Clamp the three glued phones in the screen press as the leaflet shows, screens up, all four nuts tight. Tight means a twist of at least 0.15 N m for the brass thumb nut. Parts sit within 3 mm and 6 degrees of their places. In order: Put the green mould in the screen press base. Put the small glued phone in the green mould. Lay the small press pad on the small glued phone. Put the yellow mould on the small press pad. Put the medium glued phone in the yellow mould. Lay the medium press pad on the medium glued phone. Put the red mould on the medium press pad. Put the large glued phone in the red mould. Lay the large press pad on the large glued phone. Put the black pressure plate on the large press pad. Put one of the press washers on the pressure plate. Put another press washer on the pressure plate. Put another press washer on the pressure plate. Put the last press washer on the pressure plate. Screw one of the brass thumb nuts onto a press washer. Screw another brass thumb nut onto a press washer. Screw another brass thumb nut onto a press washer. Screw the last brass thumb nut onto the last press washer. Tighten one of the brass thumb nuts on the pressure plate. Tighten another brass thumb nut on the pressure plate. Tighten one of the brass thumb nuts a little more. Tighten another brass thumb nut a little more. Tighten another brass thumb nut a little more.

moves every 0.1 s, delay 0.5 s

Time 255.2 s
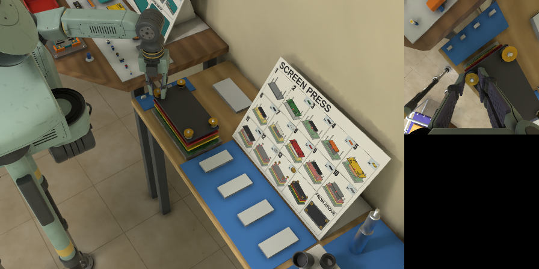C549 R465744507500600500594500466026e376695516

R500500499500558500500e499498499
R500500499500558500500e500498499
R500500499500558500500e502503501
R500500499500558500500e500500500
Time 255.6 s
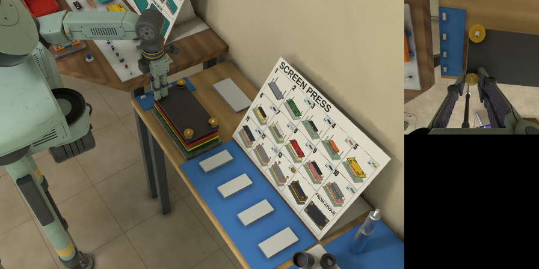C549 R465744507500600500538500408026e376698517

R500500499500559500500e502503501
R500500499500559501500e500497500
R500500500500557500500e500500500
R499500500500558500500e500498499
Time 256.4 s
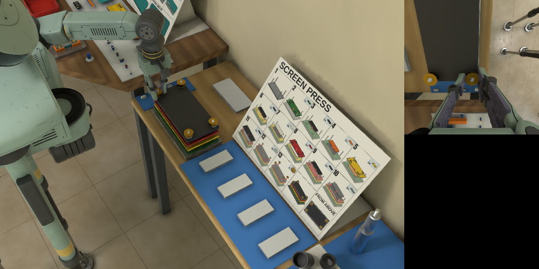C549 R465744507500600500404500471026e376698517

R500500500500558500500e500496499
R500500501501556500500e500500500
R500500501501546500500
R500500501500533500500
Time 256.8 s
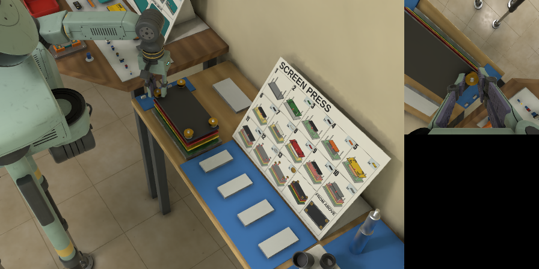C549 R465744507500600500414500552026e376698517

R500500501500518500500
R500500501500507500500
hold
hold
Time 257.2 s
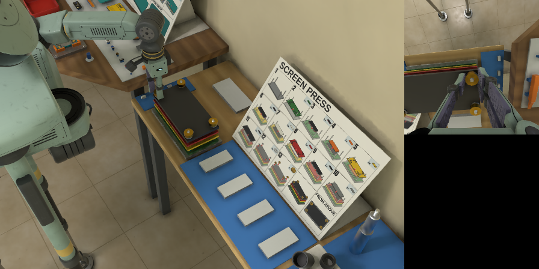C549 R465744507500600500475500597026e377699517

R500500501500488500514
R500500501500476500511
R500500501500461500500
R500500500500452500500e496478493
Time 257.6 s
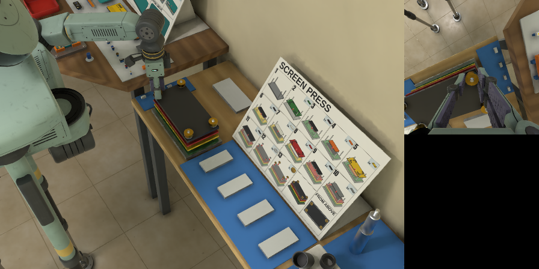C549 R465744507500600500492500600026e377701518

R500500499500447500500
R500499499500445500500
R500499500500446500500
R500500500500447500500
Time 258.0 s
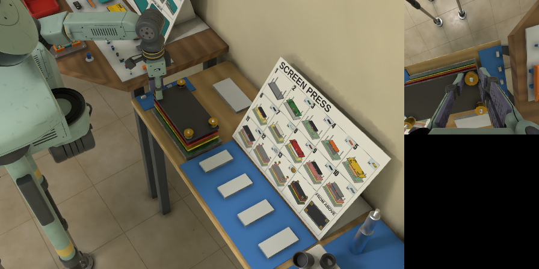C549 R465744507500600500461500592037e376698517

R500500500500446500500
R500500500500446500500e499494497
R500500501500446500500e500500500
R500500501500446500500e498503501
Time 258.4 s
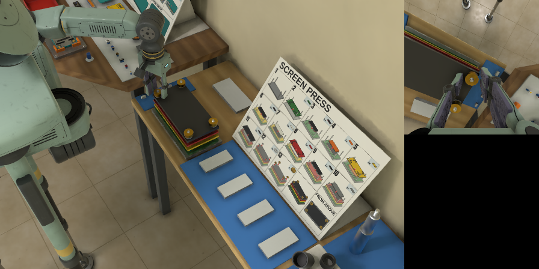C549 R465744507500600500408500539037e375688514

R500500500500447500500e499500500
R500500499500445500500e499504501
R500500500500446500500
R500500500500446500500e499501500
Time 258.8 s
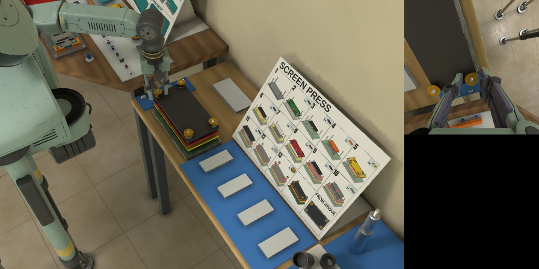C549 R465744507500600500408500461037e375684512

R499500500501445500500e499498499
R500500500500446500500e500505502
R500500500500446500500e500498499
R500500500500445500500e500504502
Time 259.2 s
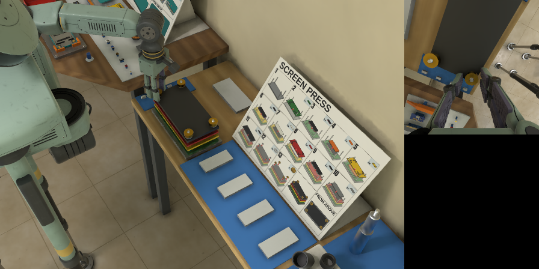C549 R465744507500600500461499408037e375683512

R499500500500446500500e500498499
R500500500500450500500e500505502
R500500500500467500500e500508503
hold
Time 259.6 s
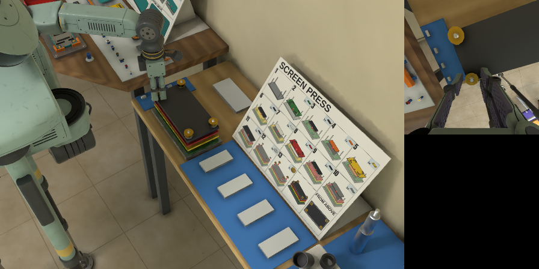C549 R465744507500600500538500408037e375684512

R500500500500498500500
R500500500500500500478
hold
hold
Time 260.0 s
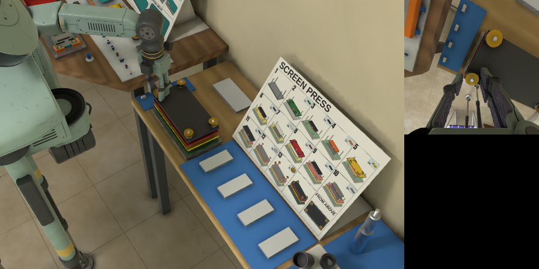C549 R465744507500600500587500451037e375686513

hold
hold
hold
R500500500500502500500
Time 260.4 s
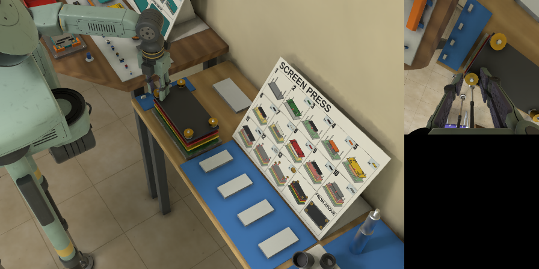C549 R465744507500600500588500453029e375686513

R500500500500511500500
R500500500500523500500
R500500500500536500500
R501500500500548500500
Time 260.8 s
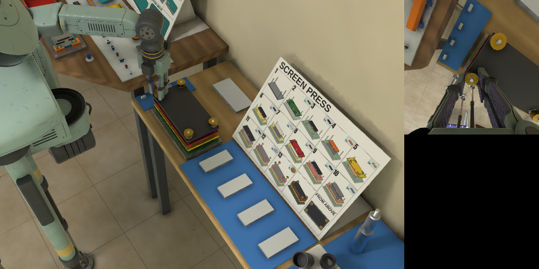C549 R465744507500600500588500453026e375686513

R501500500500553500500
R500500500500554500500
R500500500500553500500
R500500500500553500500e500503501
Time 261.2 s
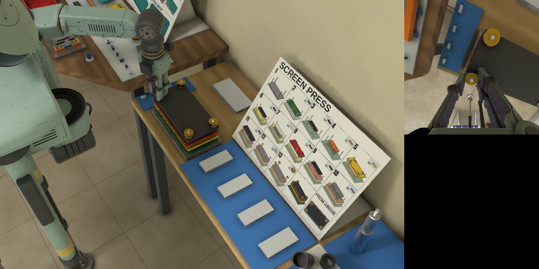C549 R465744507500600500570500428025e375690514

R500500500500555500500
R500500500500555500500e498494498
R500500500500554500500
R500500500500553500500e501503501
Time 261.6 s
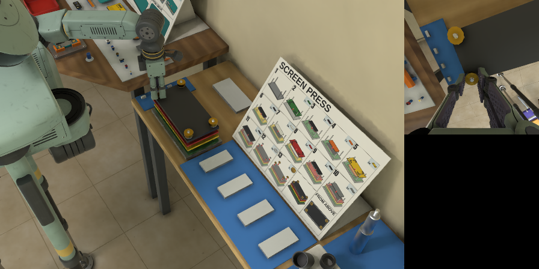C549 R465744507500600500501500400025e376698517

R500500500500554500500e499497499
R500500500500555500500
R500500500500555500500e499497499
R500500500500554500500e500500500
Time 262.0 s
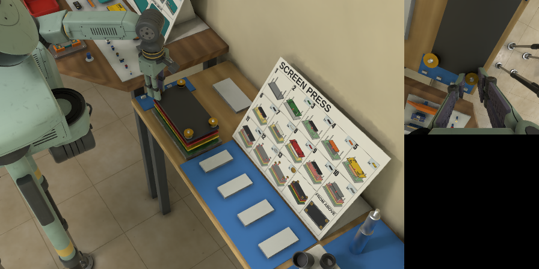C549 R465744507500600500429500429025e376697517

R500500499500554500500e500503501
R500500500500554500500e500500500
R500500500500553500500
R500500500500551500500e502510503
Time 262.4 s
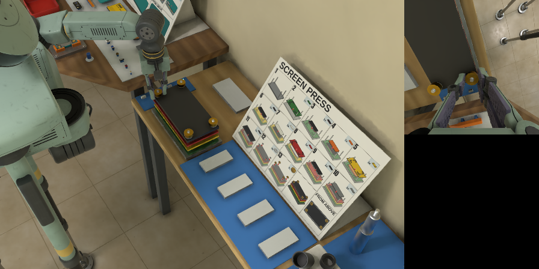C549 R465744507500600500400500499025e376698517

R499500500500541500500
R500500500500529500500
R500500501501517500500
R501500501501509500500
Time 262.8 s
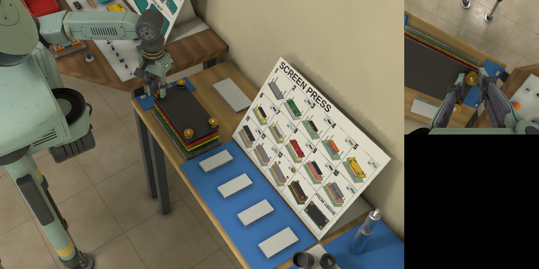C549 R465744507500600500429500570026e377698517

R501500501500504500500
hold
hold
R501500500500511499500
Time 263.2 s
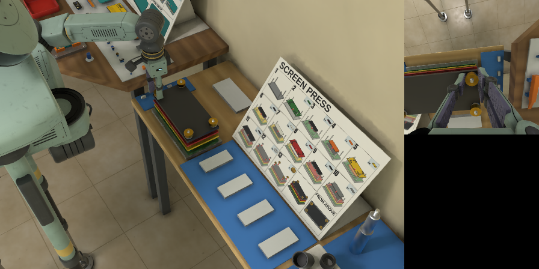C549 R465744507500600500466500594026e377702518

R501500500500520499500
R502500501500520499500
R501500500500514500500
R500500500500508500500
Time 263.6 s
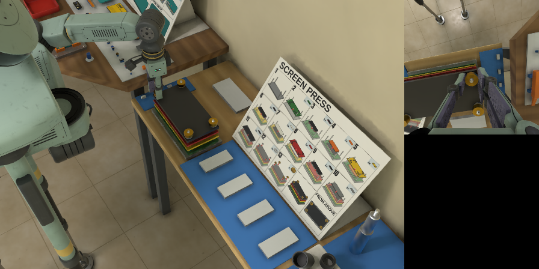C549 R465744507499600500468500595025e378702518

hold
hold
R500500500500501500515
R500500500500501500511
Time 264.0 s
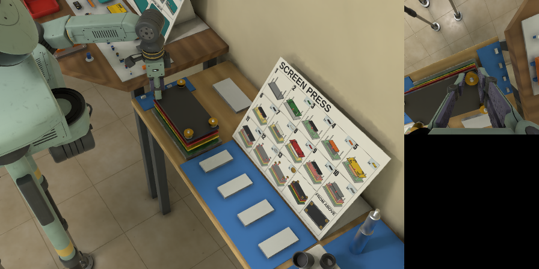C549 R465744507500600500491500600026e378705519

hold
hold
R500499500500499500500
R500494500500491500500e498486497
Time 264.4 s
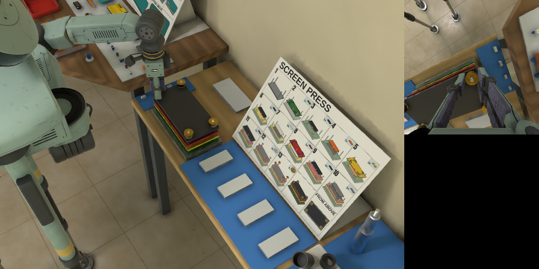C549 R465744507500600500494500600025e378705519

R500488500500481500500e495467492
R500484500500470500500e495462490
R500483500500461500500
R502486499500456500500
